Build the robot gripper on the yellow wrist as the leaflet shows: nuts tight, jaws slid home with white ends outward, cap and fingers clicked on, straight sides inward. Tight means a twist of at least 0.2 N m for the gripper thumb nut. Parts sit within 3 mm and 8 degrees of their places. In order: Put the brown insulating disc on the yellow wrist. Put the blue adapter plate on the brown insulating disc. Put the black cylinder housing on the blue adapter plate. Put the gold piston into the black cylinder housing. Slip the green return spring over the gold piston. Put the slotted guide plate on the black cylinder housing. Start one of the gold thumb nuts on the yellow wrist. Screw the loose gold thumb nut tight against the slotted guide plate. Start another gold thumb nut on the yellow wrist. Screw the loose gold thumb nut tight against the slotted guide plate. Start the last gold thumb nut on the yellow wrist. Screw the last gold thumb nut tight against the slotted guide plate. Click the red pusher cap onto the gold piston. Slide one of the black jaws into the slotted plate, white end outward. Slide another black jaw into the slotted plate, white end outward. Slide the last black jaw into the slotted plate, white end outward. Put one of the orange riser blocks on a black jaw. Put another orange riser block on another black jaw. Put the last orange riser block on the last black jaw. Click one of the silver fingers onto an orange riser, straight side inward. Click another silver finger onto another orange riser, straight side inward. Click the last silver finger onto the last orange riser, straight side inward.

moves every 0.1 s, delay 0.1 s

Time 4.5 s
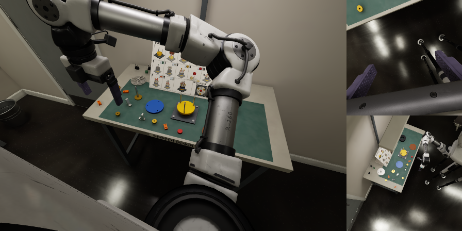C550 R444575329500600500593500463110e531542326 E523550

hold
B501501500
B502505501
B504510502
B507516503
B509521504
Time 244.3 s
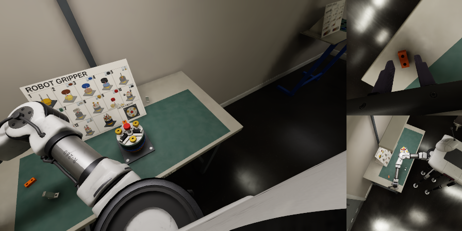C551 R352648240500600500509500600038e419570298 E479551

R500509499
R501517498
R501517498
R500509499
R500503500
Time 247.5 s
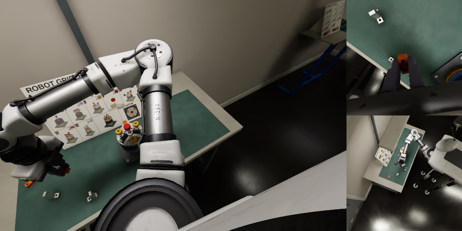C551 R414618290499600500502500600016e498550333 E479551

R553483541e575503488
R554483541500499500500e572504481
R553483541500498500500
R553483541500498499500
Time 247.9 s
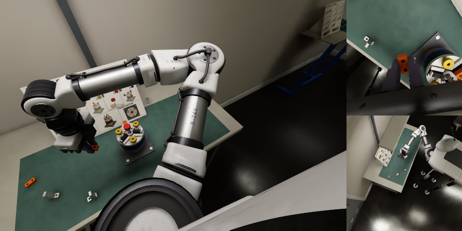C551 R435611306499600500500500600016e527552327 E479551

R553485541500498499500
R551494540e549513472
R546506536500499500500e541515474
R530519524500499499500
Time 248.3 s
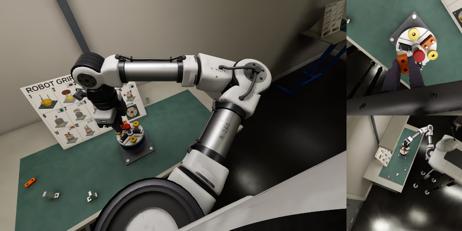C551 R455606323499600500498500600016e547557316 E479551

R514524511
R503518503
hold
hold
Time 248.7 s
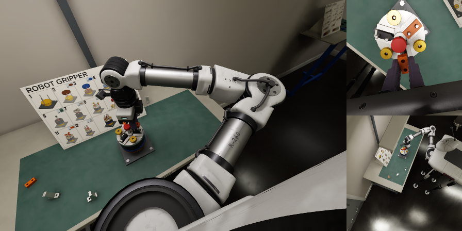C551 R461614327500600500497500600016e550562315 E479551

hold
hold
R499503499
R499505499500500499500
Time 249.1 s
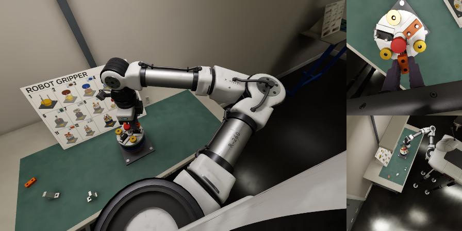C551 R461614327500600500497500600016e550562315 E479551

R499506499
R500504500
R500504500
R500505500
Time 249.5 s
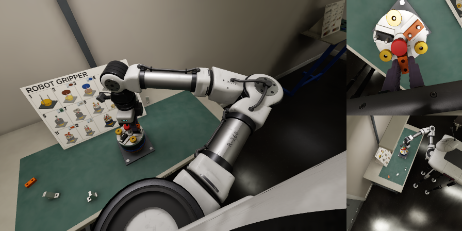C551 R461616327501600500497500600016e550563316 E479551

R500507500
R500508500
R499509500
R499509500
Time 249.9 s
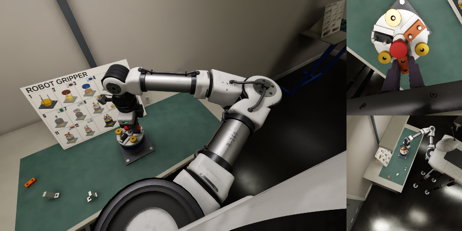C551 R461619327501600500497500600016e550564316 E479551

R499508499
R499506500
hold
hold
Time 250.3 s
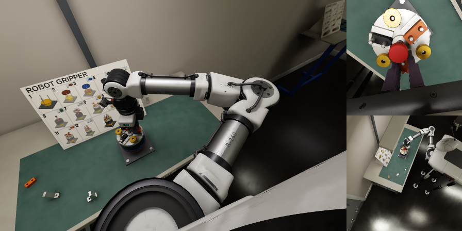C551 R460621327501600500497500600016e550566316 E479551

R499501500
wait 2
R499501500500499500510
Re499497500
R499501500500500500500
hold
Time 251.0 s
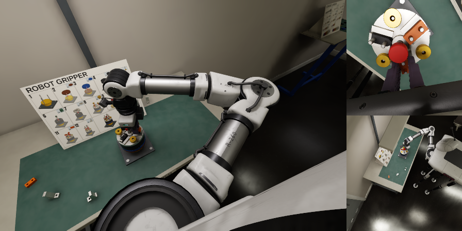C551 R460621327501600500496500600026e549565316 E479551

hold
R500500500
R500494500
R500482500
R498465499500499500500
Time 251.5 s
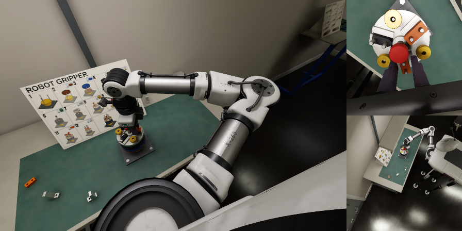C551 R460619327501600500496500600026e549563316 E479551

R494451498500498500500e493475500
R480457492500495500512e481475509
R460481485500490500500e464483522
R446505479500486500500e450494531
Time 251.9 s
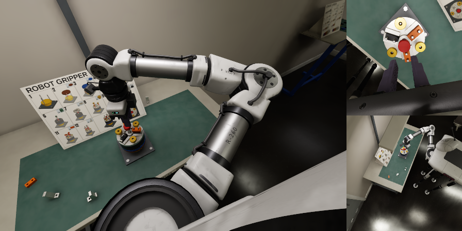C551 R452604324501600500489500599026e542555320 E479551

R441518478500485500500e444500532
R442522478500485500500e441504529
R442523478500485500500e438508526
R442524478500485501500e438510521
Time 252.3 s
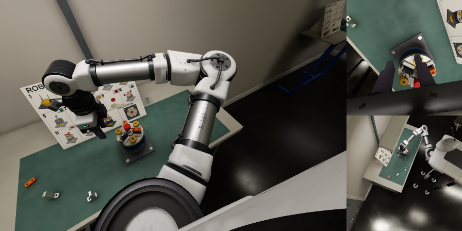C551 R429612314502600501469500595038e517556331 E479551

R442524477499485501500e437511516
R442524477499484501500e436512511
R442523478500484501500e435512506
R442524478500485501500e435513501
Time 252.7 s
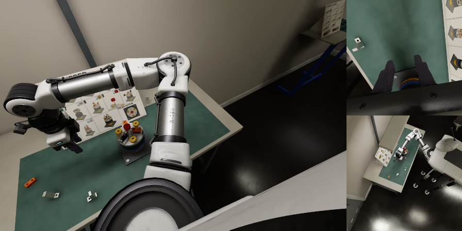C551 R406621305501600500449501586038e491560336 E479551

R442524478500485501500e436514496
R442524478500485501500e439514492
R442523478501485501500
R443523478501485501500
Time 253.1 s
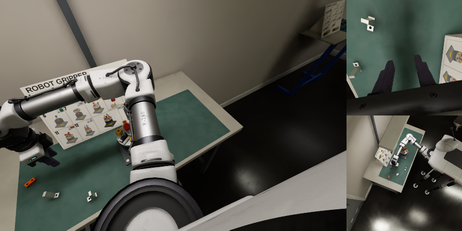C551 R383630295501600500432501574038e466566332 E479551

R443524478500484501500
R444525480500485501500e447516476
R447527481500486500500e450516473
R458528485501489501500e460517476
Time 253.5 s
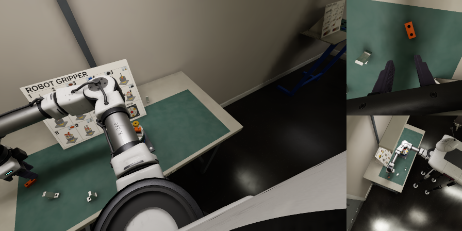C551 R361640286501600500418501558038e444573322 E479551

R476528491500493501500e478515486
R491523498
R498511501
hold
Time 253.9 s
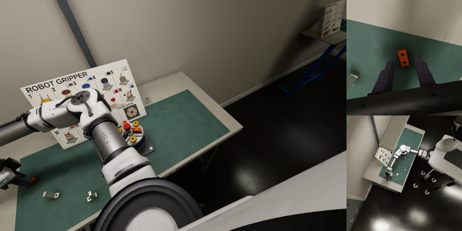C551 R355649284500600500415500553038e438578318 E479551

hold
hold
R500509500
R501517499
R501517499
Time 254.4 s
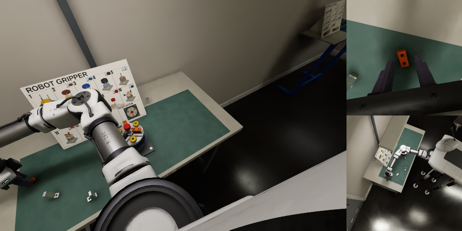C551 R355651284500600500415500553038e438580318 E479551

R500509500501500500500
hold
hold
hold
